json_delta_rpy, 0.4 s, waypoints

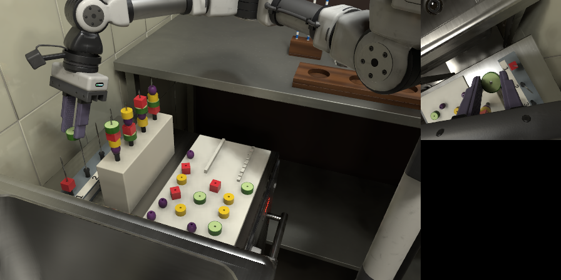R 676 370 239, -7 37 -93, 98 17 -1, 28. Base. Camera 54 607 664, 57 -57 -59, -70 -71 1

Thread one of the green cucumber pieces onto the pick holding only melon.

{"arm": {"position": {"x": 51.6, "y": 20.8, "z": -46.0}, "rotation": {"roll": 0.1, "pitch": -0.4, "yaw": -0.2}, "grip": 0.24}}
